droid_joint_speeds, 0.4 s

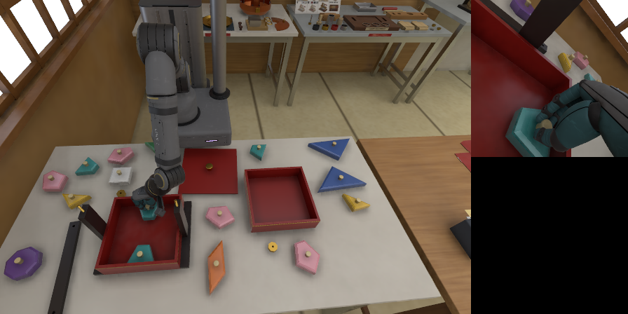R joints -4 37 -4 116 -45 49 144, 399 -106 54, 0 0 -100, -29 -96 0, 7, tips 12 28 104, 20 46 105, 5 49 104. Torso joints 593. Base. Camera 786 114 754, -63 10 -77, 11 99 4

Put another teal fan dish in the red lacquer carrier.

[0.00, 0.00, 0.00, -0.02, 0.04, 0.04, 0.01, 0.89, 0.000, -0.021, 0.005, 0.002, 0.010, 0.002, 0.000, 0.012, 0.003, 0.000, 0.000, 0.000, 0.000]
